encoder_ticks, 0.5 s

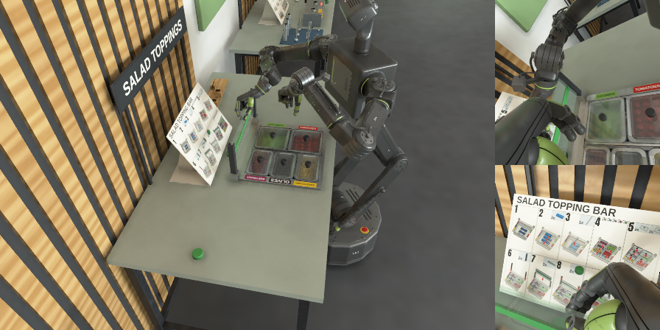R joints 69 40 -73 121 28 -82 115, 527 -81 1026, 33 46 -82, 87 -48 8, 0, tips 15 40 124, 22 54 125, 7 53 125, -10 43 56, -22 42 51. L joints 86 47 -57 115 112 -83 -17, 367 102 1151, 0 0 -100, -2 100 0, 43, tips 15 -18 124, 24 -75 125, 6 -75 126, -10 -40 66, -22 -39 60. Torso joints 449. Base. Camera 874 1248 2019, -19 -70 -68, -95 30 -5
2828,2504,1220,3424,2363,1111,3358,0,15,40,124,22,54,125,7,53,125,-10,43,56,-22,42,51,3028,2583,1404,3353,3327,1102,1858,43,15,-18,124,24,-75,125,6,-75,126,-10,-40,66,-22,-39,60,449,0,0,2048

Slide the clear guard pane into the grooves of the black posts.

2819,2504,1217,3421,2354,1118,3359,0,19,71,108,20,40,119,5,38,116,-10,43,56,-22,42,51,3027,2583,1404,3351,3327,1102,1856,42,15,-17,124,24,-75,125,6,-75,126,-10,-40,66,-21,-39,59,449,0,0,2048
